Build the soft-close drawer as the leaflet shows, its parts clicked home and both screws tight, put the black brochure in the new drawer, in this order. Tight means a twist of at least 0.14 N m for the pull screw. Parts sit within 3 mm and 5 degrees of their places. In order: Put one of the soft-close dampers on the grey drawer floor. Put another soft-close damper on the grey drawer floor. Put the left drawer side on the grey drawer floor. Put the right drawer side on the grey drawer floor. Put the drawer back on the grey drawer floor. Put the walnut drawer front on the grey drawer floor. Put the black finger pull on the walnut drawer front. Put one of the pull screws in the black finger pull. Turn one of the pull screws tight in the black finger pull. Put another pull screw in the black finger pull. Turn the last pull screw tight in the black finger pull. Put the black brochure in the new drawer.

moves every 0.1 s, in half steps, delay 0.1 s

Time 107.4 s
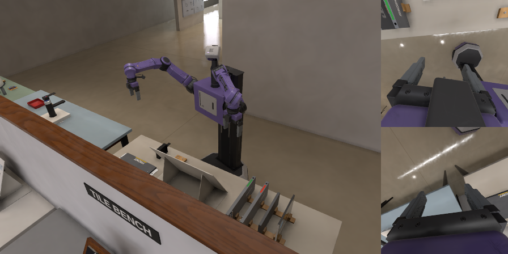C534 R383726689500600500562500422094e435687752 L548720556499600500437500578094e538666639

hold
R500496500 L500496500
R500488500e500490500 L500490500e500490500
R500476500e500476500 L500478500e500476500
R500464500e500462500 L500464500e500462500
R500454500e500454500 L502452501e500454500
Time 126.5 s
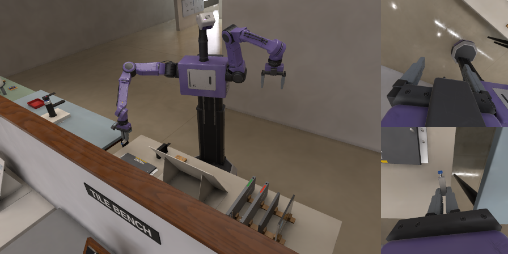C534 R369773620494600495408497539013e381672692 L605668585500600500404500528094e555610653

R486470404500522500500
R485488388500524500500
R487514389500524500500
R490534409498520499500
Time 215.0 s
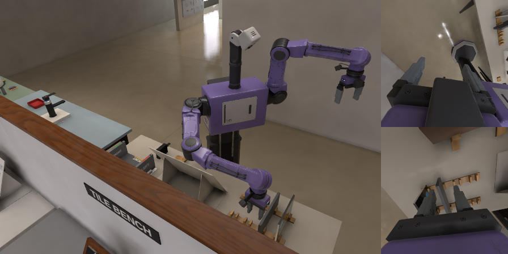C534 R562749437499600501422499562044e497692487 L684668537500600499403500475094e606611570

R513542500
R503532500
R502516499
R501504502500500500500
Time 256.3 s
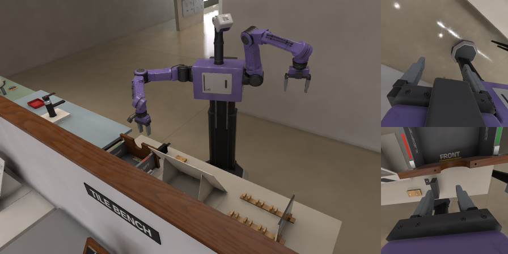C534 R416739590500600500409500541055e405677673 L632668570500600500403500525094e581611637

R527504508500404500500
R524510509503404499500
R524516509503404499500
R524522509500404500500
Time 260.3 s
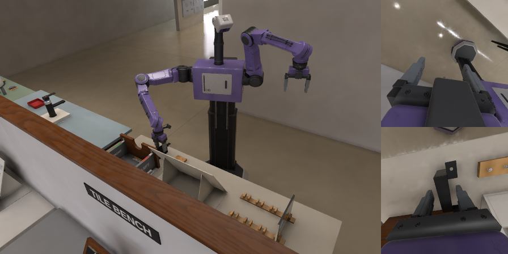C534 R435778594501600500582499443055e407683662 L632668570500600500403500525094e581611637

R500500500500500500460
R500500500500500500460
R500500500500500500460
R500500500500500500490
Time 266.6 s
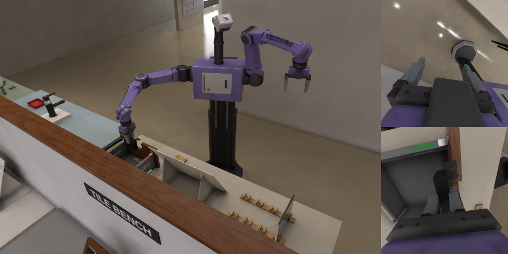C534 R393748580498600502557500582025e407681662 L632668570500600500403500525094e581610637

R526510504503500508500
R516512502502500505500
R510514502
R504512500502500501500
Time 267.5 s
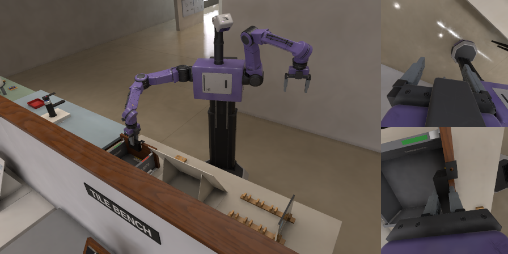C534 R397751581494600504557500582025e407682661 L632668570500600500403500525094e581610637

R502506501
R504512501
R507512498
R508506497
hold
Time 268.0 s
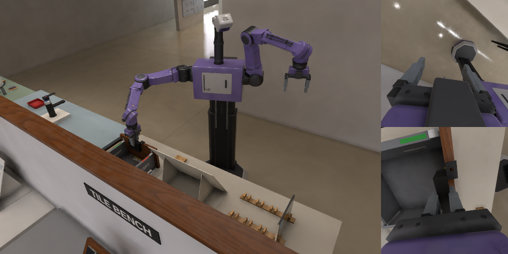C534 R397753580494600504557500582025e407683660 L632668570500600500403500525094e581610637

R503500499499500497500
R503504499497500492500
R502510501492500488500
R500514500493500491500
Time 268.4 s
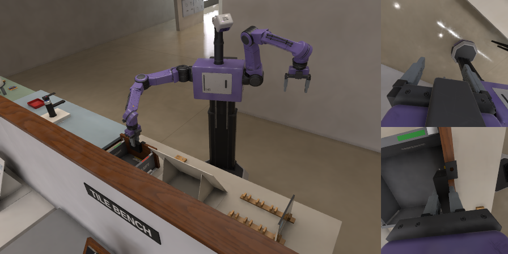C534 R398754580496600503557500582025e407683661 L632668570500600500403500525094e581610637

R499518502496500494500
R499520502
R499520502
R499522502
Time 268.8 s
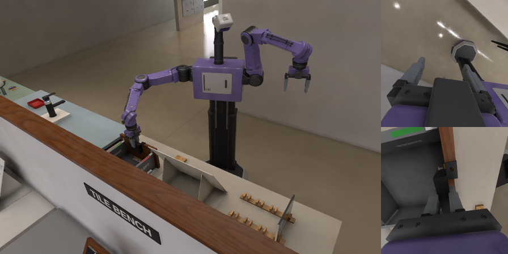C534 R398755580500600500557500582025e407684661 L632668570500600499403500525094e581610637

hold
hold
hold
hold
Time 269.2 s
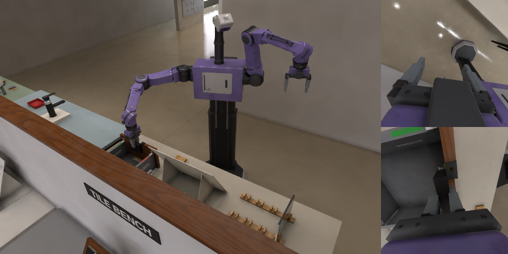C534 R398756580500600500557500582025e407684661 L632668570500600499403500525094e581610637

R501506503
R502496501500500500500
R502494501
R502492501
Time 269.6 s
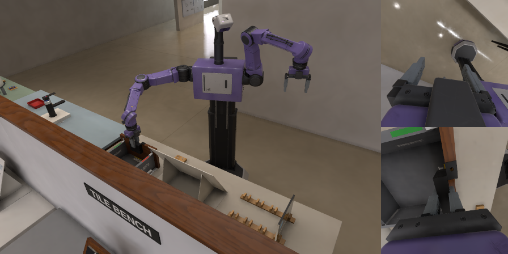C534 R398756580500600500557500582025e407684662 L631668570500600500403500525094e581611637

hold
hold
hold
R502494501500500500515
hold
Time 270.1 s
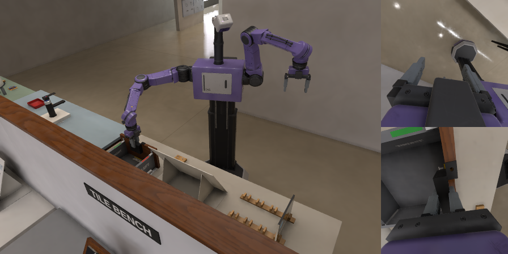C534 R398756580500600500557500582025e407684662 L632668570500600500403500525094e581610637

hold
hold
hold
hold
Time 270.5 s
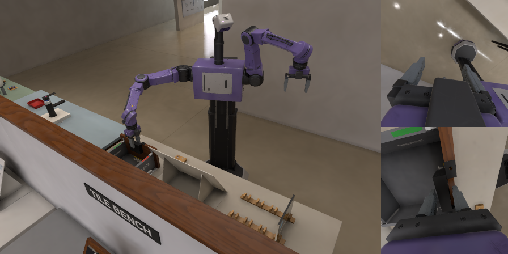C534 R398755580500600500557500582040e407684662 L632668570500600500403500525094e581610637

hold
hold
R502476501
R502452501500496500500
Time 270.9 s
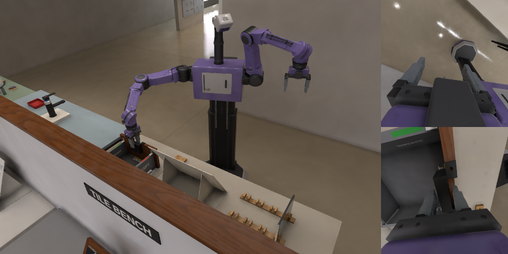C534 R398755580500600500557500582040e407683662 L632668570500600500403500525094e581610637

R511424500500484500500
R526412499500466500500
R544402498500442500500
R557404497500424500486
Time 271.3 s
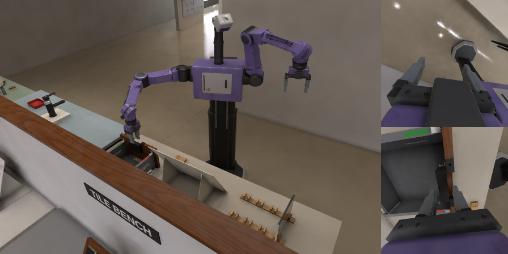C534 R401742580500600499546501589040e406678664 L632668570500600500403500525094e581610637

R565418498500414500500
R568440496502410501500
R570472497503410499500
R571500495503410499500e504502484
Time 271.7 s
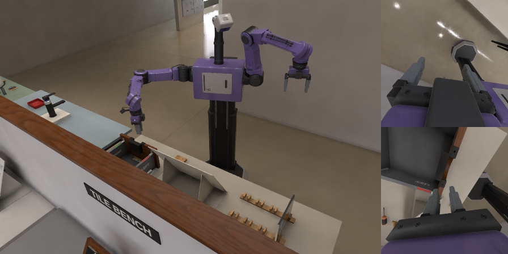C534 R412728579499600499494501600026e407674663 L632668570500600500403500525094e581610637

R574530497501410498500e503510486
R574550497500410500500
R574560497500412500500
R574562497500412500500
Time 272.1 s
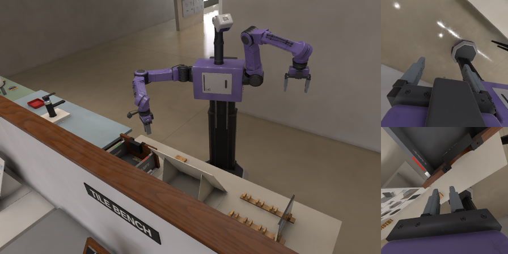C534 R425733579500600500442500581026e407675660 L632668570500600500403500525094e581611637

R574562497500412500500
R577564496501410498500
R576564497499410497500
R574562497499412497500
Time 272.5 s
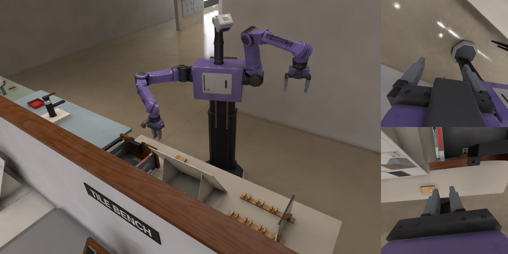C534 R439745578500600501407500538026e409677654 L632668570500600500403500525094e581611637

R574562497498412499500
R574562497500412500500
R576562497500410500500e523524457 Le500498500
R574562497498410499500
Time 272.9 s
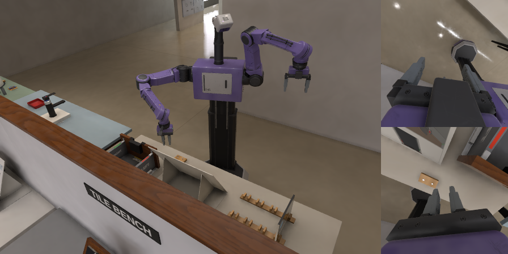C534 R452756577500600501401500483026e413680647 L632668570500600500403500525094e581611637

R574562497498412499500
R572562496498414499500
R563562497500424500500
R550560498500440500500
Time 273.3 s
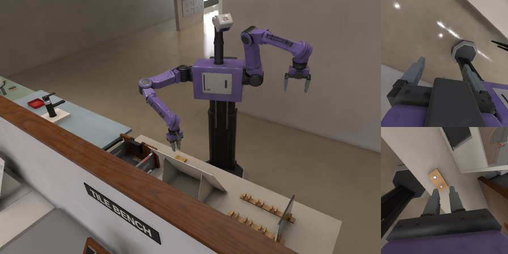C534 R466767577500600500425500434026e418684638 L632668570500600500403500525094e581610637

R530558499500462500500
R515550499
R504534500499494497500
hold
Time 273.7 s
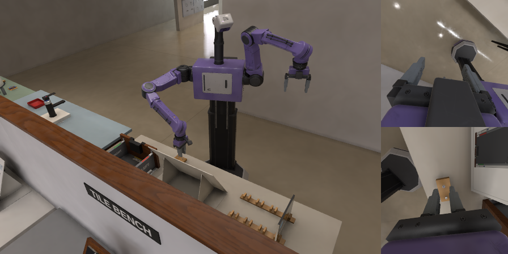C534 R471778576500600500442500418026e422688634 L632668570500600500403500525094e581610637

hold
hold
hold
hold
hold
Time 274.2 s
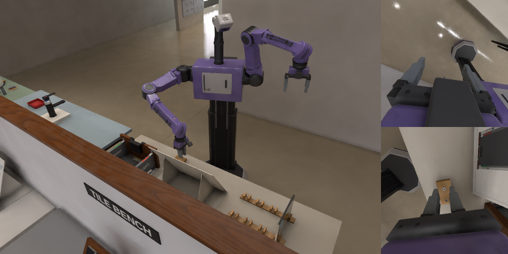C534 R471779576501600500442500418026e422688635 L632668570500600500403500525094e581610637

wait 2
R499512502
R499524504
R500532506
R499530504
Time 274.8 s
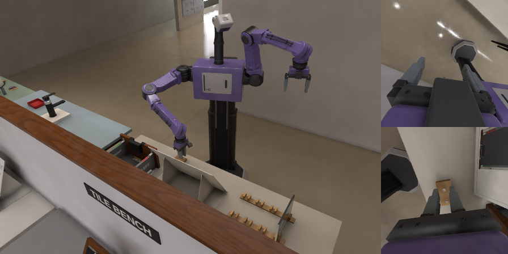C534 R471782577501600500442500418026e422690635 L632668570500600500403500525094e581610637

R499522502
R500510500
hold
R502498501500500500474
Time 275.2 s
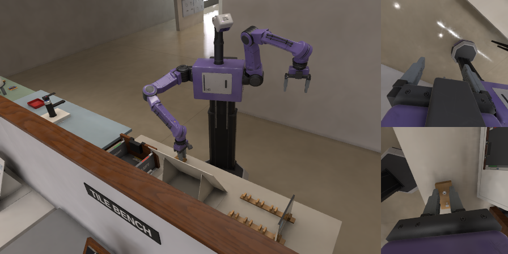C534 R471785577501600500442500418026e423691634 L632668570500600500403500525094e581610637

hold
R500500500
hold
hold
hold
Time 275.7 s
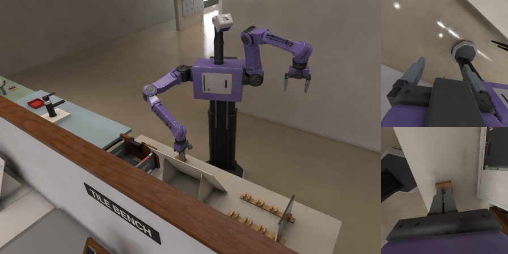C534 R471785577501600500442500418008e423691634 L632668570500600500403500525094e581610637

R498478499
R494456500500496500500
R479436498500486500500
R461432502500476500500
R437426501500462500500
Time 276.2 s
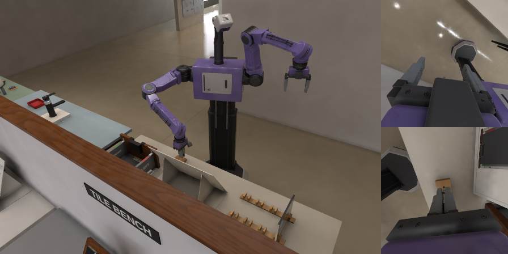C534 R469777577500600500446500416008e420686637 L632668570500600500403500525094e581610637

R418422500502450501500
R408420499502444501500
R406418498502442501500e469464552
R406418498500442500500e473466552
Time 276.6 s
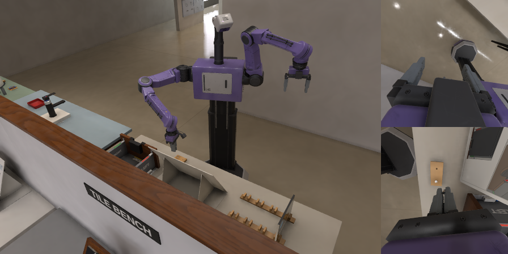C534 R455763577501600500474500403008e413678646 L632668570500600500403500525094e581610637

R406418500500442500500e480464546
R406420500501440503500e483466543
R406418500501440503500
R404420499501442503500
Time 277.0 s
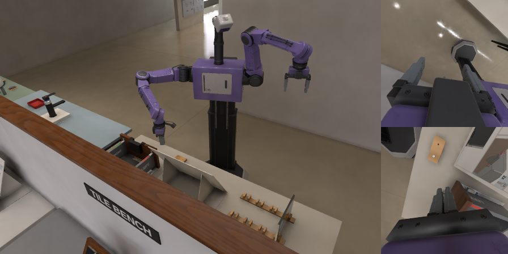C534 R438748577500600500510500401008e410672654 L632668570500600500403500525094e581610637

R402430498502442501500
R405450497502446501500
R410474499502450501500
R430496498500462500500
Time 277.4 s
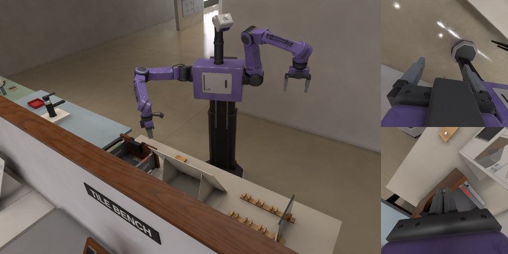C534 R421737576500600500544500410008e409668659 L632668570500600500403500525094e581610637

R451512500500474500500
R472524500499486502500
R485532501
R494524500
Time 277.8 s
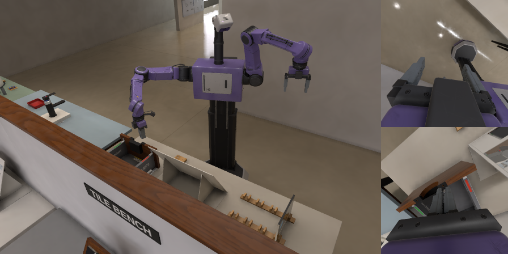C534 R412739576500600500558500418008e408669659 L632668570500600500403500525094e581610637

R498512499500498500500
hold
hold
hold
